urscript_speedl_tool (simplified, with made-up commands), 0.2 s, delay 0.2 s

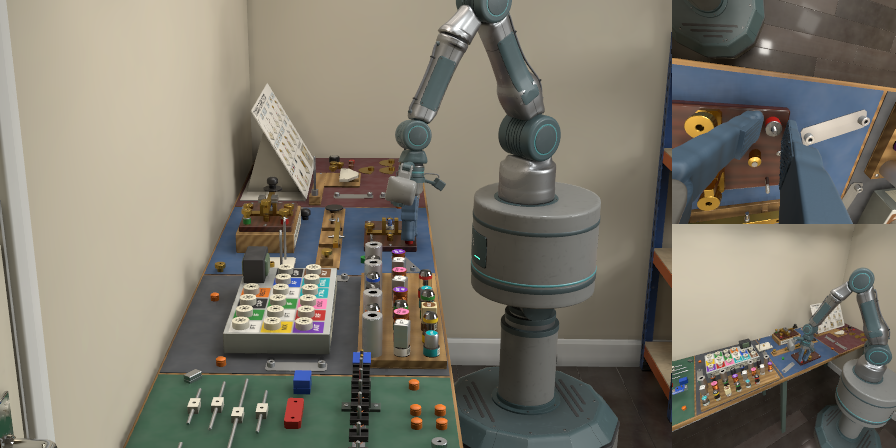R 171 824 2350, -5 98 -20, -20 -21 -96, 26. Base. Camera 1626, 0 32 95, 100 1 0

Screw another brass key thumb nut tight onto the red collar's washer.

speedl(in_tool([-0.032, -0.018, -0.227, -0.01, -0.04, -0.01]), a=5)
rq_move(180)
set_base([0.000, 0.000, 0.00])
